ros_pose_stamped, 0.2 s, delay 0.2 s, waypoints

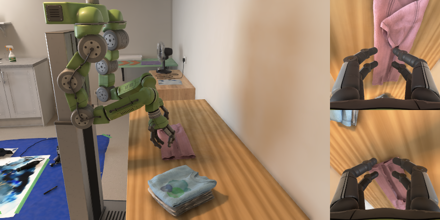R 377 -151 107, 31 0 -95, -91 29 -29, 34, tips 18 -25 147, 18 25 146, -18 24 147, -18 -25 147. L 332 126 110, 28 0 -96, 93 27 27, 33, tips 19 24 146, 18 -25 147, -18 -25 147, -18 25 147. Base. Camera 448 -1288 688, -6 94 -34, 100 6 -1
right_pose: {position: {x: 0.3767, y: -0.1509, z: 0.1069}, orientation: {x: -0.590, y: 0.792, z: -0.092, w: 0.125}}
right_gripper: {position: 0.0342}
right_thumb: {thumb_x: 0.0184, thumb_y: -0.0252, thumb_z: 0.1466}
right_index: {index_x: 0.0184, index_y: 0.0250, index_z: 0.1464}
right_middle: {middle_x: -0.0184, middle_y: 0.0245, middle_z: 0.1466}
right_ring: {ring_x: -0.0184, ring_y: -0.0249, ring_z: 0.1465}
left_pose: {position: {x: 0.3321, y: 0.1263, z: 0.1098}, orientation: {x: 0.600, y: 0.788, z: 0.085, w: 0.111}}
left_gripper: {position: 0.0332}
left_thumb: {thumb_x: 0.0186, thumb_y: 0.0245, thumb_z: 0.1465}
left_index: {index_x: 0.0184, index_y: -0.0247, index_z: 0.1469}
left_middle: {middle_x: -0.0184, middle_y: -0.0250, middle_z: 0.1466}
left_ring: {ring_x: -0.0184, ring_y: 0.0248, ring_z: 0.1467}
base: {forward: 0.0000, left: 0.0000, turn_left: 0.000}

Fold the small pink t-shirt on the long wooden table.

right_pose: {position: {x: 0.3761, y: -0.1506, z: 0.1073}, orientation: {x: -0.590, y: 0.792, z: -0.093, w: 0.128}}
right_gripper: {position: 0.0351}
right_thumb: {thumb_x: 0.0184, thumb_y: -0.0259, thumb_z: 0.1464}
right_index: {index_x: 0.0184, index_y: 0.0257, index_z: 0.1460}
right_middle: {middle_x: -0.0184, middle_y: 0.0258, middle_z: 0.1464}
right_ring: {ring_x: -0.0184, ring_y: -0.0253, ring_z: 0.1467}
left_pose: {position: {x: 0.3314, y: 0.1265, z: 0.1100}, orientation: {x: 0.598, y: 0.789, z: 0.083, w: 0.114}}
left_gripper: {position: 0.0333}
left_thumb: {thumb_x: 0.0185, thumb_y: 0.0247, thumb_z: 0.1471}
left_index: {index_x: 0.0184, index_y: -0.0244, index_z: 0.1472}
left_middle: {middle_x: -0.0184, middle_y: -0.0248, middle_z: 0.1474}
left_ring: {ring_x: -0.0184, ring_y: 0.0255, ring_z: 0.1463}
base: {forward: -0.0248, left: 0.0095, turn_left: -0.132}
